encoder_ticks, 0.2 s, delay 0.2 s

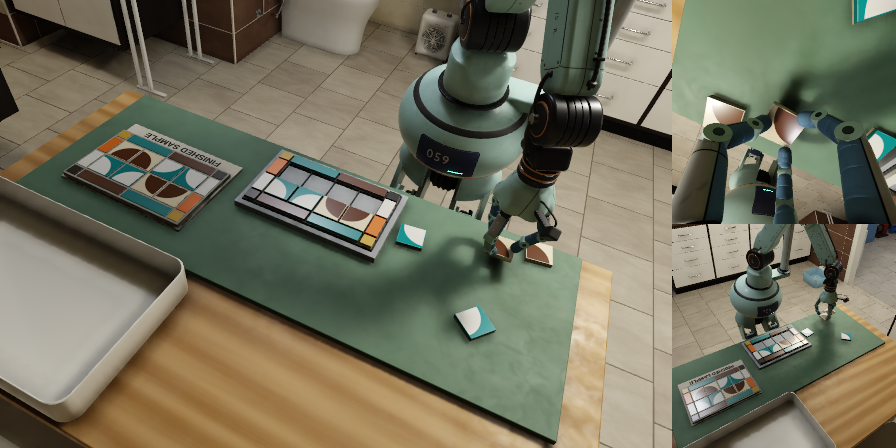R joints -24 19 118 -7 34 116, 369 167 903, 0 0 -100, 4 -100 0, 41, tips 0 -25 147, 26 11 147, -28 18 148. Torso joints 260. Base. Camera 1034 91 1516, -65 -23 -72, -42 90 9
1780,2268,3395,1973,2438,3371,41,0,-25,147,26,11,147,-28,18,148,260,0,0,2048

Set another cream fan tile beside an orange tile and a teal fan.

1834,2219,3413,1996,2463,3194,26,0,-13,142,7,4,139,-10,6,140,260,0,0,2048
